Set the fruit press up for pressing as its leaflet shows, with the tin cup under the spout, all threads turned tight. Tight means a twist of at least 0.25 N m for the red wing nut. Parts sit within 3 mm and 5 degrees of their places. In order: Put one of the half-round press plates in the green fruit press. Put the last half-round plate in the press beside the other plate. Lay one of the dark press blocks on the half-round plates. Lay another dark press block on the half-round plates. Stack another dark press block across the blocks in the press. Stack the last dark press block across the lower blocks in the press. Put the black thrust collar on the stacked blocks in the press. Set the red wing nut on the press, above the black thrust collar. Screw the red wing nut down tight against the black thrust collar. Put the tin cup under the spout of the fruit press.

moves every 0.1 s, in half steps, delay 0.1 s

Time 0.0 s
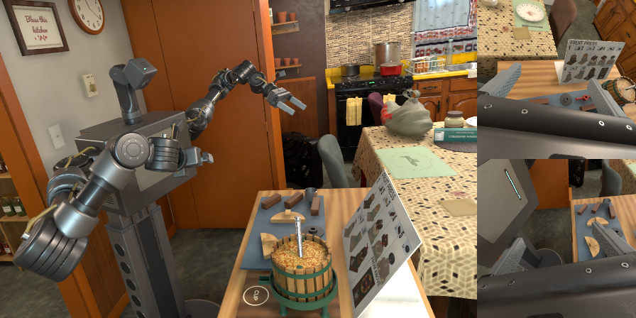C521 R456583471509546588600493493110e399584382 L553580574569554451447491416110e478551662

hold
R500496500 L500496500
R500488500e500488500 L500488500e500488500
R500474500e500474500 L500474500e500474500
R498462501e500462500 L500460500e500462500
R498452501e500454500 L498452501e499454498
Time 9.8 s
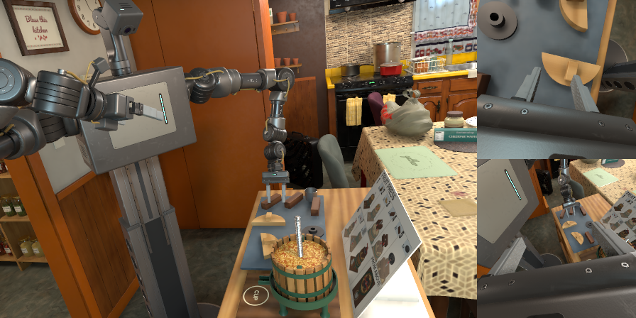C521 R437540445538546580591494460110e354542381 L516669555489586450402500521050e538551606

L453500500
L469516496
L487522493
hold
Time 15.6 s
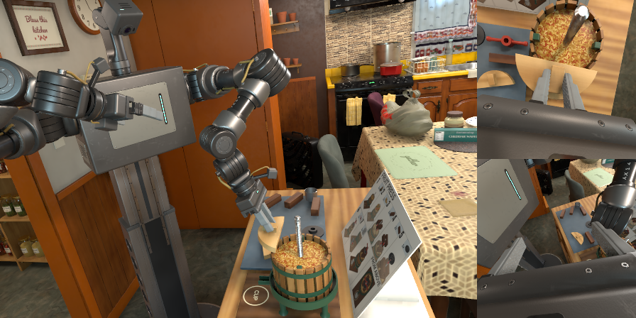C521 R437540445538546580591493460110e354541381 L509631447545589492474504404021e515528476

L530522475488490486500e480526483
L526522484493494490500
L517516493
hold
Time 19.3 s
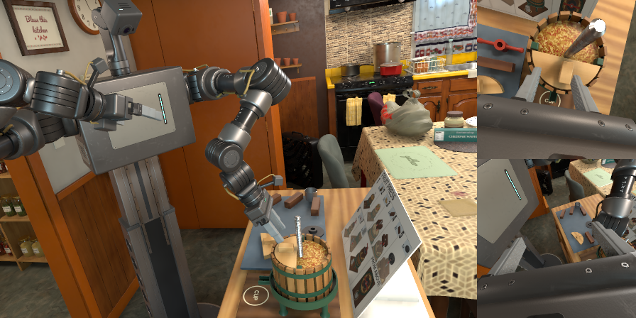C521 R436540445538546580591493460110e354542381 L513637453543590491481500402050e521532480

L496520595506490537500
L495526589506492537500e594536602
L494532587505490536500
L495538584505490536500
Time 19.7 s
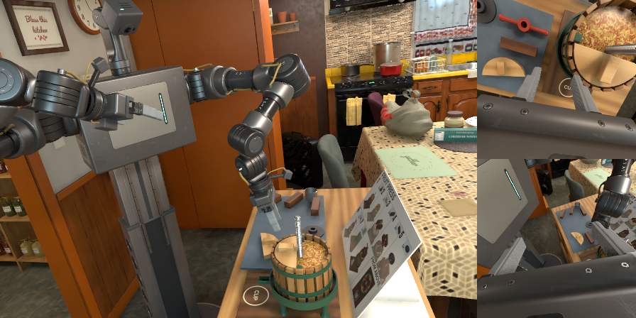C521 R437540445538546580591493460110e354541381 L512642471519598497488500401050e539537500

L494546582503490537500
L494552580504490538500
L494556580502492538500e544556622
L495558584502492538500e534564629
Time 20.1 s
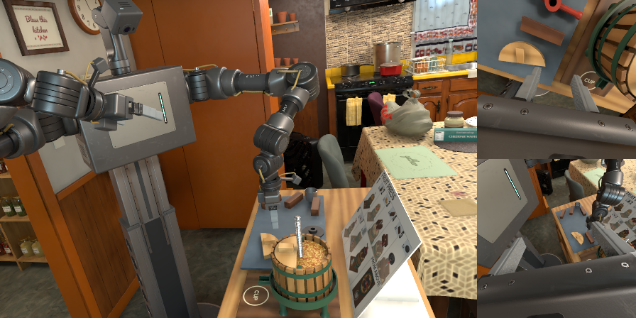C521 R437540445538546580591493460110e354541381 L511653488493600500495500400050e550547523

L495560586501492536500
L495560586502490533500
L494558571500492525500
L494554553500496518500
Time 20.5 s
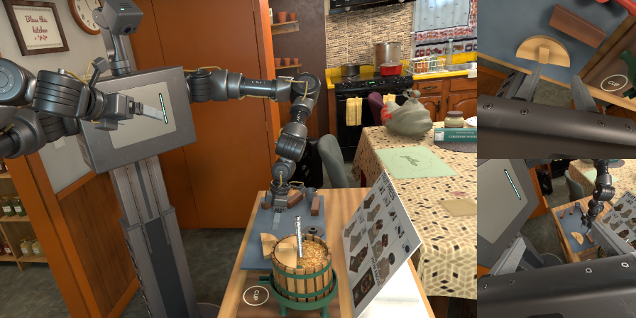C521 R437540445538546580591493460110e354541381 L510665505471596500501500400050e553557545

L494546532499498512500
L495536516
L496520505
hold
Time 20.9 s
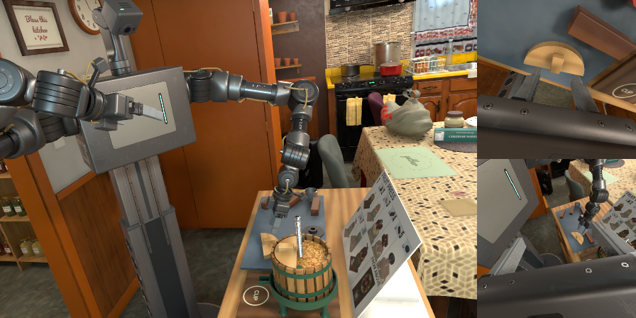C521 R437540445538546580591493460110e354541381 L509673509465594499502500400050e552563548

L500500500
hold
hold
L497516499
L495532498
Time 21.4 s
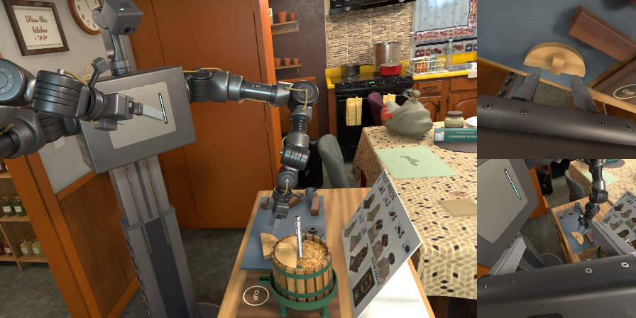C521 R437540445538546580591493460110e354541381 L509674509466594499502500400050e552563548

L493544499
L491546500500498500483
L491540500
L493528499
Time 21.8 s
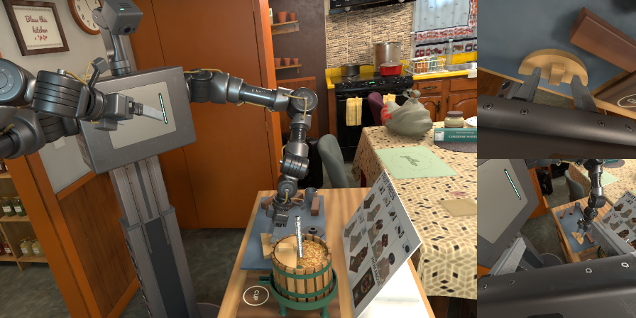C521 R437540445538546580591493460110e354541381 L507682509466594499502500400042e550568546

L497514499
hold
hold
L500500500500500500467
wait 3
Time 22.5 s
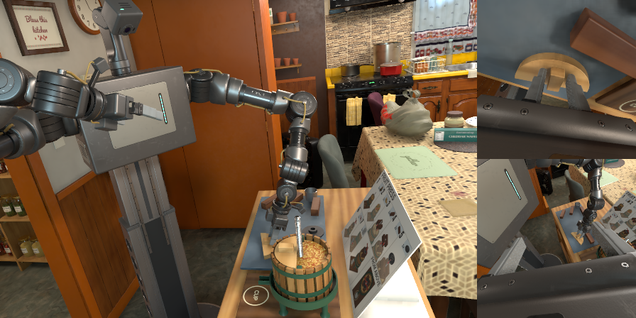C521 R437540445538546580591493460110e354541381 L507685509466594499502500400033e549571545

hold
hold
hold
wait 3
L503478501e507480496
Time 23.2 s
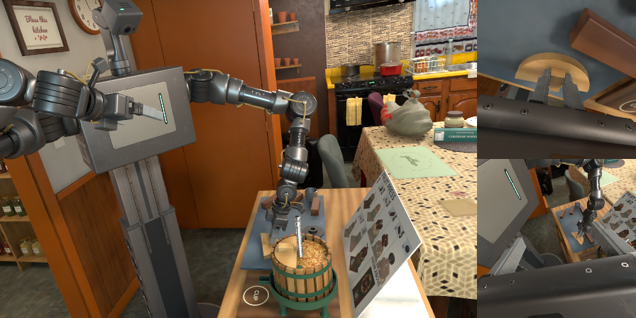C521 R437540445538546580591493460110e354541381 L507685509466594499502500400021e549571545

L508456498e512466505
L519434490500502500500
L533422481
L553420468500504500500
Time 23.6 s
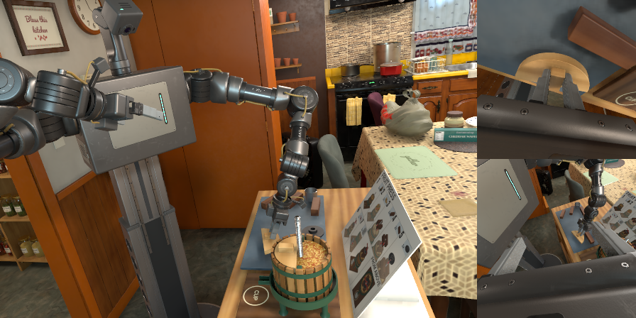C521 R437540445538546580591493460110e354541381 L509675508466594499502500400021e552562547

L570426457500506500500
L580430451500506500500
L585434451502506499500e506448472
L585436451502506499500e503448462
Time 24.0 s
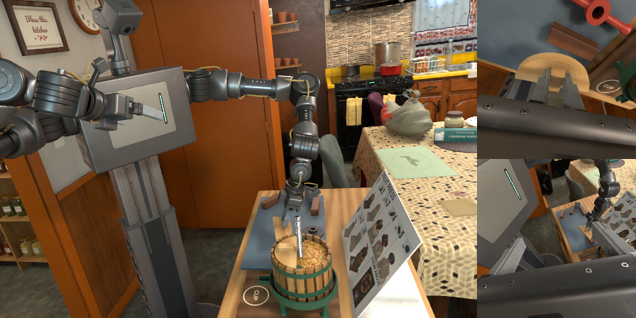C521 R437540445538546580591493460110e354541381 L522662500466594500499499400021e553554545

L584436449500508500500
L579436447500508500500
L577436444500508500500
L571436433499510498500
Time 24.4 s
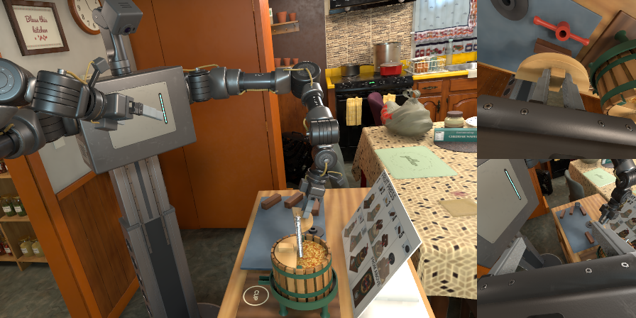C521 R437540445538546580591493460110e354541381 L541647489466594502493500400021e553543534

L562442424499510498500
L548450411501510497500
L532458402502510499500
L507468393500508500500
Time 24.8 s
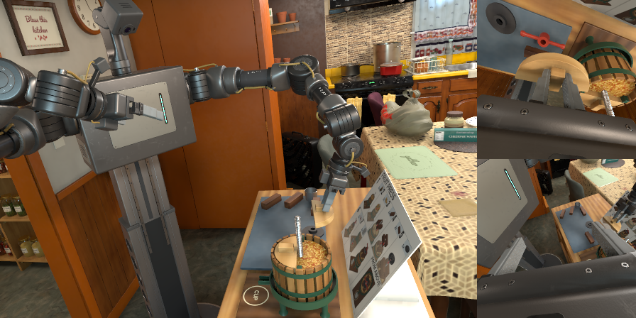C521 R437540445538546580591493460110e354541381 L553635472467594505486500401021e547538514

L485478390500508500500
L467488393499506498500
L455494397499506498500
L449506416
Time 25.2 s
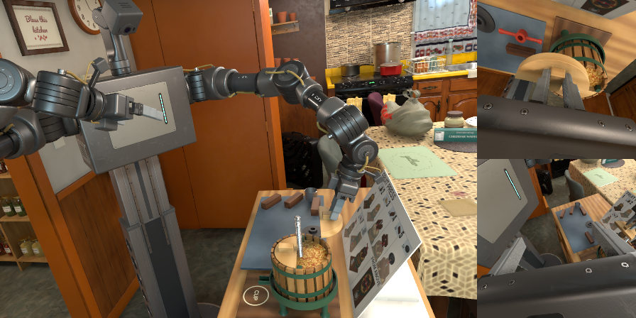C521 R437540445538546580591493460110e354541381 L549631450467594506481500402021e531541490

L447514438
L457522466500502500500
L470524486
L486516499
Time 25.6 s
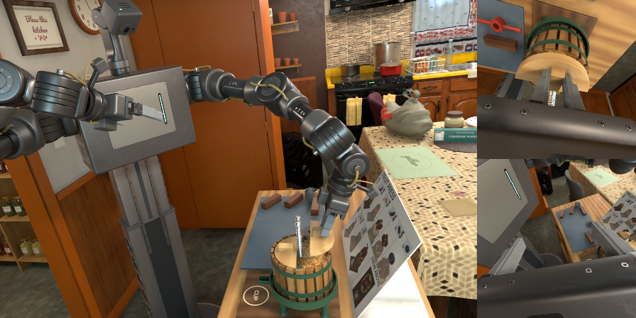C521 R437540445538546580591493460110e354541381 L539635439467594507479500402021e524546483

hold
hold
hold
hold
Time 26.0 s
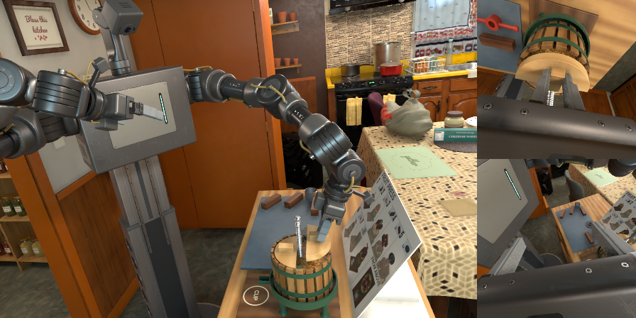C521 R437540445538546580591493460110e354541381 L538636439467594507479500402021e524546483

L495506503500498500500
L488512504
L487516505
L490518503
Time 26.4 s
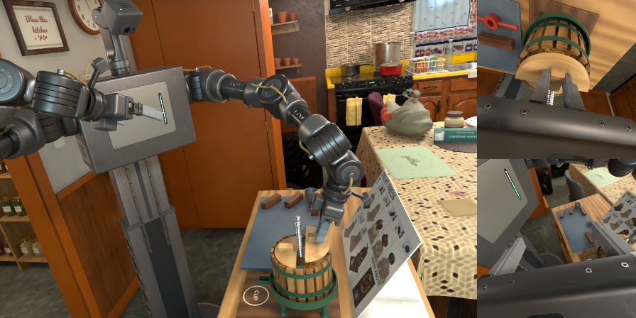C521 R437540445538546580591493460110e354541381 L537638439467594507479500402021e525547484

L494522501499500498500
L496522500
L498522501
L500522500
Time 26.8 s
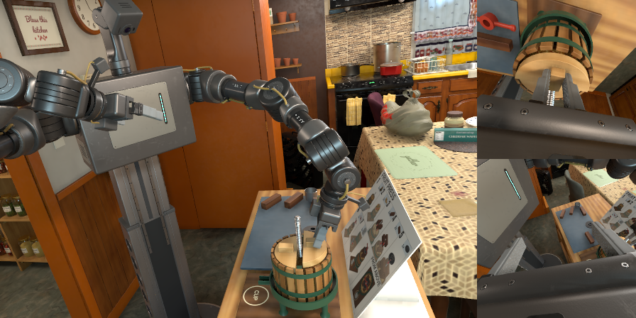C521 R437540445538546580591493460110e354541381 L536642439468594507479500402021e525549485

L501518502
L501514502
L500508500
hold
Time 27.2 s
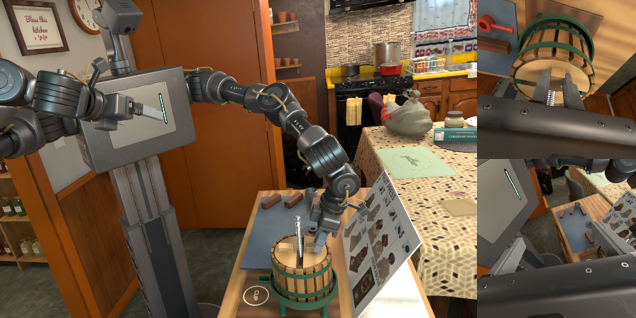C521 R437540445538546580591493460110e354541381 L536645439468594506479500402021e524552484

hold
hold
L500502500500500500517
hold
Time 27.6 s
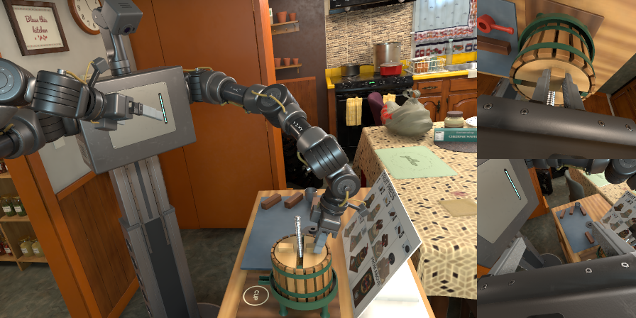C521 R437540445538546580591493460110e354541381 L536646439467594507479500402021e523553484

hold
hold
L500496500
L503480501
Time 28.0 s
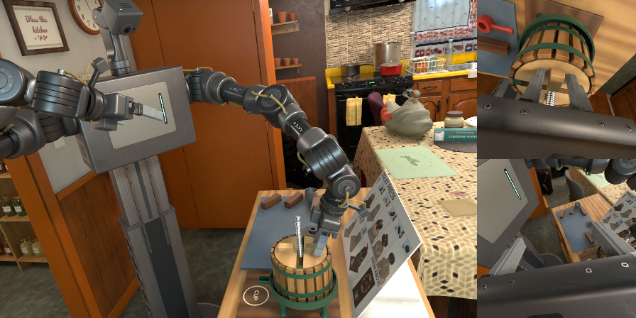C521 R437540445538546580591493460110e354541381 L536646439468594507479500402038e523553484

L508462507500498500520
L516458530500490496500
L520464560499482489500
L523478583499476485500
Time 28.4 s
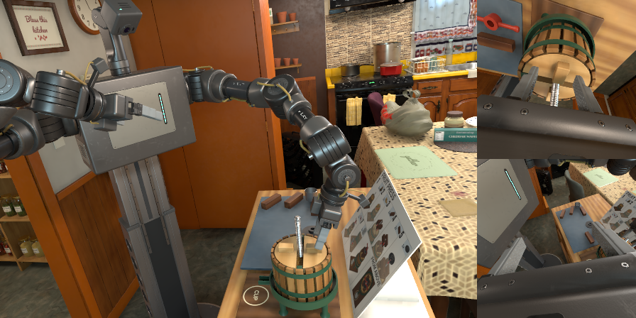C521 R436540445538546580591493460110e354541381 L537640443470595505484501401058e528547488

L523494596497470481500
L520506598499466480500
L517510593500466479500
L514512587503468480500
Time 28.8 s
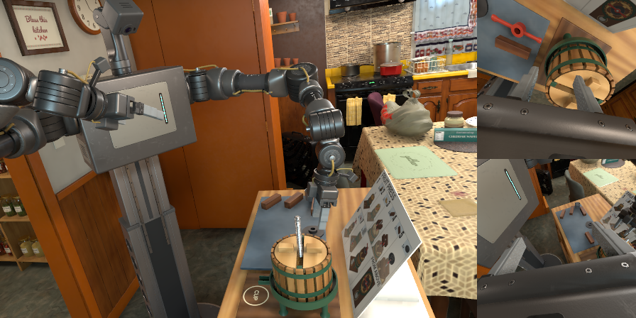C521 R437540446538546580591493460110e354541381 L543638462483598498506499400058e547543515

L514516583505468479500
L515518585506466481500
L516518582506466481500
L517518584508466480500
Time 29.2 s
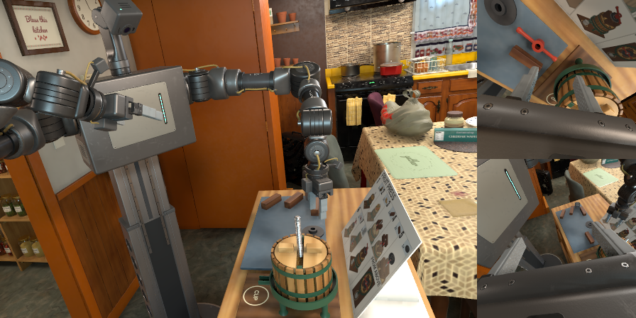C521 R437540445538546580591493460110e354541381 L546642481499600499532500405058e553545535

L516518582509466482500
L515520580510466481500
L514520578511466483500
L515522580513466482500
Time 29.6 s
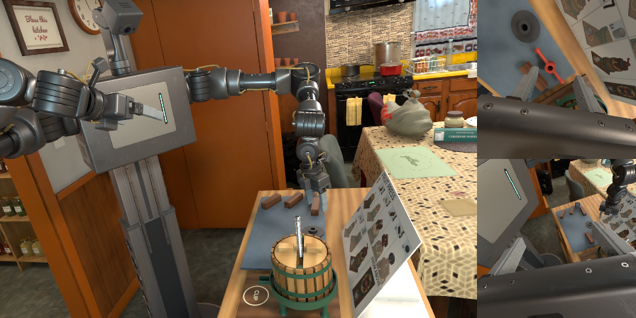C521 R437540445538546580591493460110e354541381 L549646498512599507554500416058e554547543

L514524583514466484500
L514524583514468484500e500510513
L513526586515468485500e501500506
L514528587516466487500e500502504
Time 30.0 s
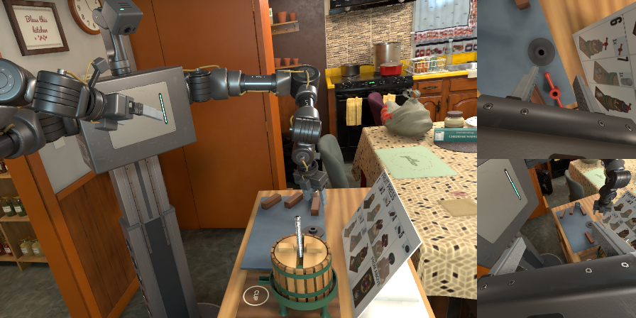C521 R437540445538546580591493460110e354542381 L552651515520596520573500431058e554549547

L513530590516466487500
L514534595519466488500
L512538600519466488500
L513540602519468490500
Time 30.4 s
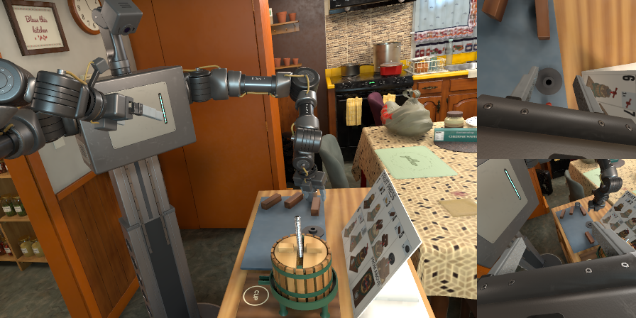C521 R437540445538546580591493460110e354541381 L555657532521591535586500449058e554552549

L513542602518468491500
L512546591515474494500
L510546574512482496500
L507540548505490497500
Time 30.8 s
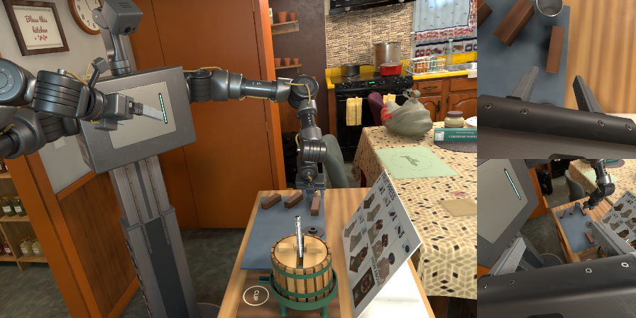C521 R437540445538546580591493460110e354541381 L558667553516585550595500468058e553560554

L504534529502494499500
L502518512
L499506503
hold
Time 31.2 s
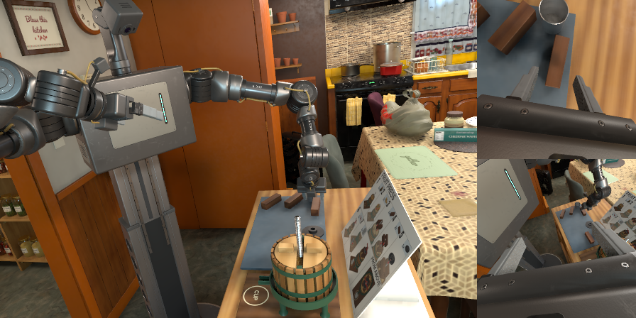C521 R437540445538546580591493460110e354541381 L558672557515584551596500471058e552563555

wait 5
L500500500
hold
hold
L502518504
L505534509501502497500
L505546513
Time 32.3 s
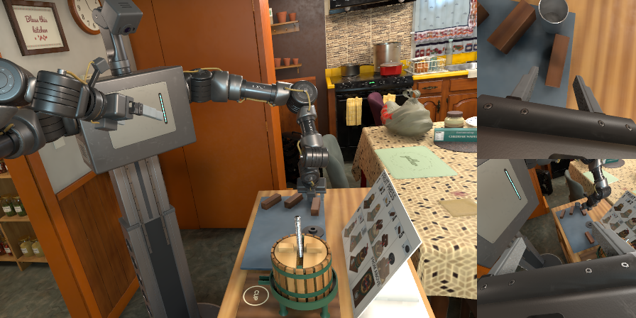C521 R437540445538546580591493460110e354541381 L558673557516585551596500471058e552564554

L506548515500502500486
L503542514500500500500
L503528510
L500514504
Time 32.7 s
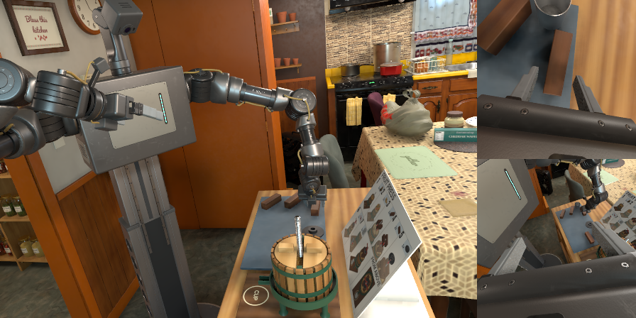C521 R437540445538546580591493460110e354541381 L559683560517584552595500470056e550570552

hold
hold
L500498500500500500460
L500500500500500500460
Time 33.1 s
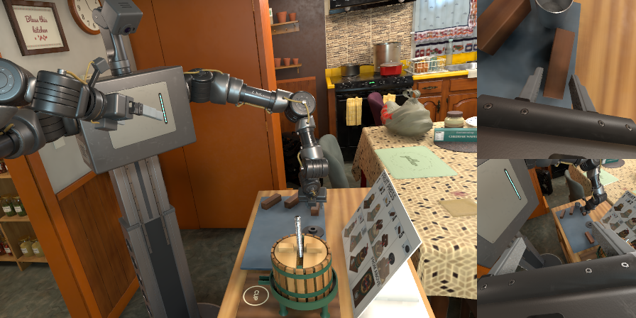C521 R437540445538546580591493460110e354541381 L559684561517584552595500470044e549572552

L500500500500500500468
hold
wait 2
L498480496
L497460490500502500500
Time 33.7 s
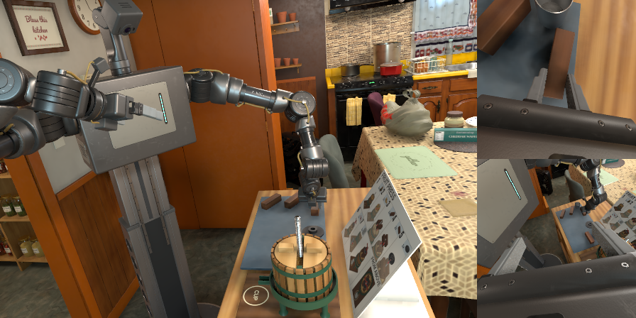C521 R437540445538546580591493460110e354541381 L559684561517584552595500470031e549571553

L491438475500506500500
L485428458500510500500
L477426435500518500500
L473432419502526499500e507470449
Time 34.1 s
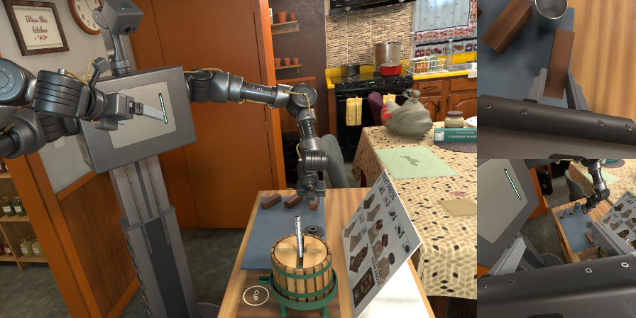C521 R437540445538546580591493460110e354541381 L557671554520584550594499465031e552563553

L469438410503532501500e504466421
L469440408503536501500e500456405
L469442408500538500500e493448397
L469446410500538500500e486448397
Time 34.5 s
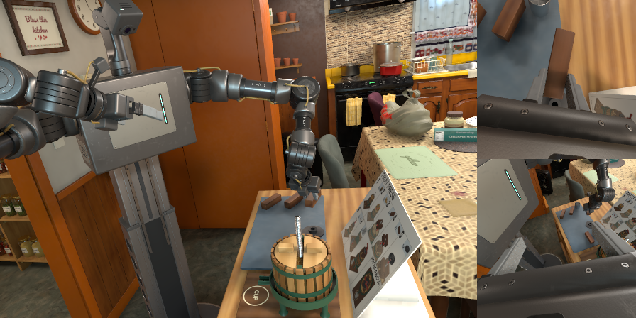C521 R437540445538546580591493460110e354541381 L552660538529584545584500446031e552557540

L468448413500538500500e479446396
L470452417502538499500e475454405
L472458417502538499500e468458409
L472460417500540500500e464454415
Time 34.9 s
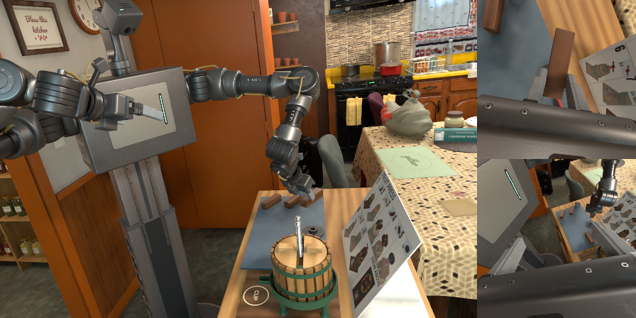C521 R437540445538546580591493460110e354542381 L545648518542584534564499423031e547544515

L472462417500540500500e464458422
L472464417500538500500e458460425
L471466418500538500500e454460429
L471466416500540500500e458460441
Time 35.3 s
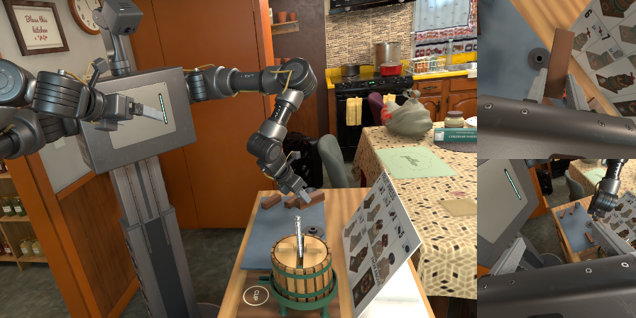C521 R437540445538546580591493460110e354541381 L539641501550584522541499409031e538535500

L469470415500538500500e461472451
L469468410500538500500e464470458
L466472409500540500500e463474460
L464472406500540500500e462474461
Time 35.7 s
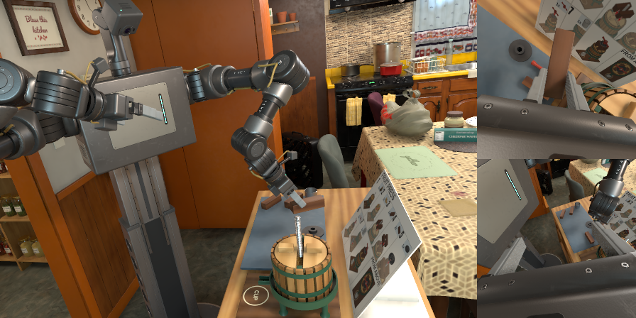C521 R437540445538546580591493460110e354542381 L534635485554584509517500401031e532531492

L461474401500538500500e460476462
L461476396498536501500e463476468
L465490408498528501500
L472502422497522499500
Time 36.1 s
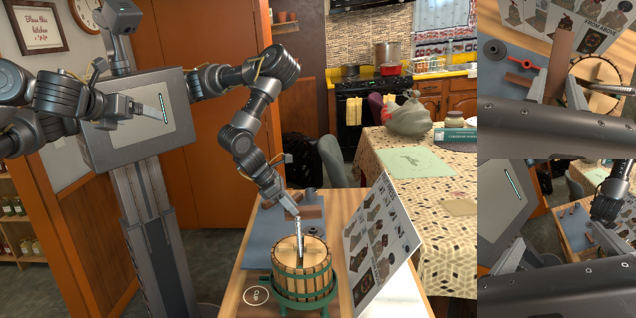C521 R437540445538546580591493460110e354542381 L525630462553584493487500401031e523525483

L482514444499512498500
L490520464500506500500
L495514482
hold
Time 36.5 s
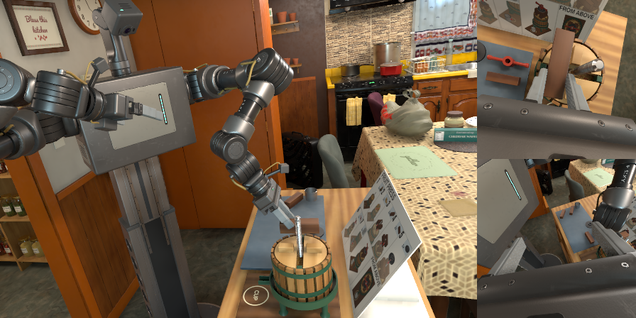C521 R437540445538546580591493460110e354542381 L522632452553584489479500402031e519529479

hold
L499500503
hold
hold
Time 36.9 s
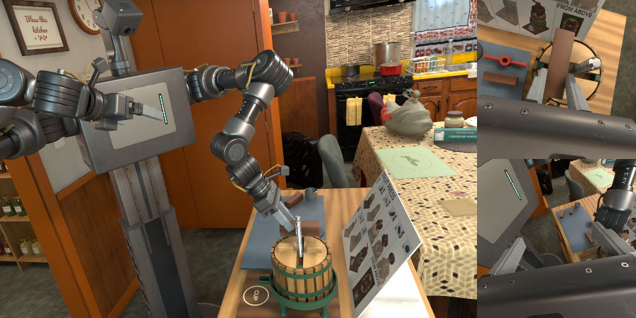C521 R437540445538546580591493460110e354542381 L522633451553584488479499402031e519529479

L500506496
L498514492499500498500
L498522492
L498524496
